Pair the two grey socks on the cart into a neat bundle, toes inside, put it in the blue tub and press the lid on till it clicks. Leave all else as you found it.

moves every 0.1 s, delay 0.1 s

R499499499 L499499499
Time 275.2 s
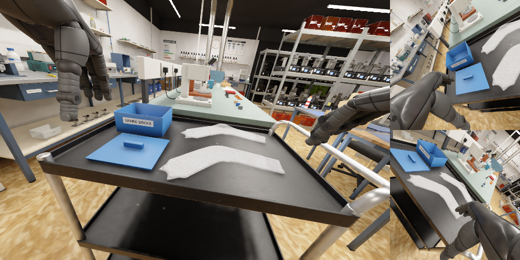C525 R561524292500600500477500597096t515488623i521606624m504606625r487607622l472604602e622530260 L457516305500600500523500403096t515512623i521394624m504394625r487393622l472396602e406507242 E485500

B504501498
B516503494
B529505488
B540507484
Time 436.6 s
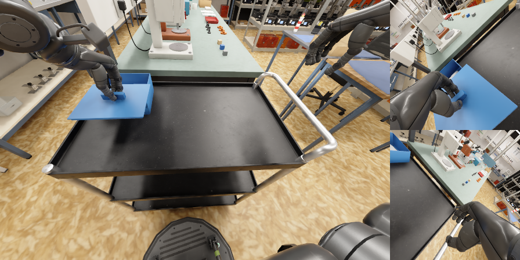C551 R585537340500600500466500594040t515519624i521575625m504574626r487575622l472577609e628539270 L441561337500600499492499400011t516468624i522441626m504443625r488446622l473447609e383533260 E484540

L484499542e515501518
L485500539501499500500
L486502538
L487503536501499501500
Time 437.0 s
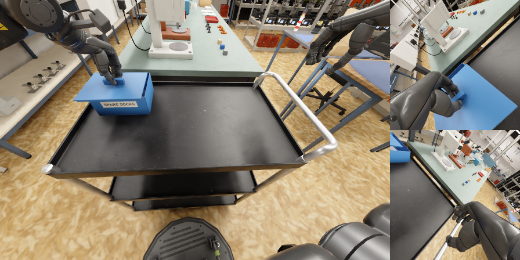C551 R585537340500600500466500594040t515519624i521575625m504574626r487575622l472577609e628539270 L435562355501600499493499400011t516468624i522441626m504443625r488446622l473447609e390533267 E484540

L487503534501498501500
L489503528
L492501519
L496500510
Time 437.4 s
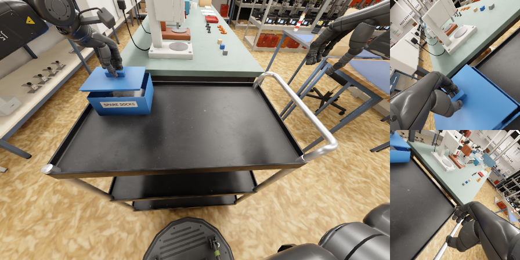C551 R585537340500600500466500594040t515519624i521575625m504574626r487575622l472577609e628539270 L431563367500600499495499400011t516468624i522441626m504443625r488446622l473447609e397534273 E484540

L498499503t499485495i499510496m500503499r500504498
hold
L499498499
hold
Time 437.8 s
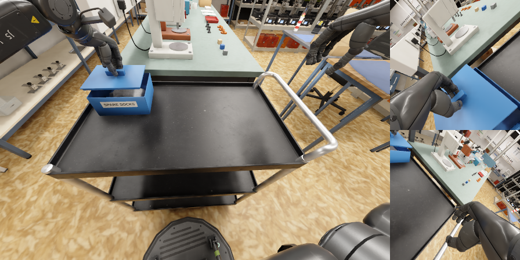C551 R585537340500600500466500594040t515519624i521575625m504574626r487575622l472577609e628539270 L430563368500600500495500400011t516469624i521442626m504444625r487447622l473447609e398534274 E484540

hold
hold
L502499496
L504500494
L506502491500501500500
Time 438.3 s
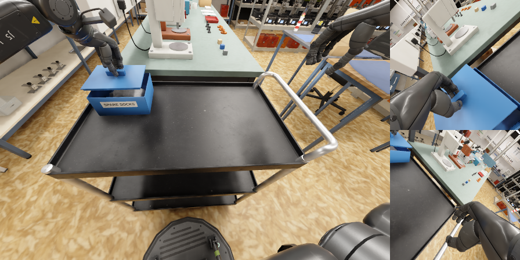C551 R585537340500600500466500594040t515519624i521575625m504574626r487575622l472577609e628539270 L431564367500600500495500400011t516469624i521442626m504444625r487447622l473447609e397534274 E484540

L507504490500502499500
L507506491
L505506493500501500500
L502506495
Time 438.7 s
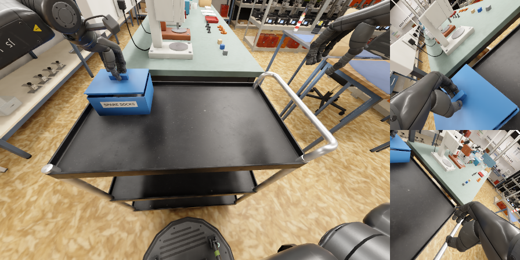C551 R585537340500600500466500594040t515519624i521575625m504574626r487575622l472577609e628539270 L434566364500600500493500400011t516469624i521442626m504444625r487447622l473447609e395536272 E484540

L500506497
L499505499
L500503499
hold
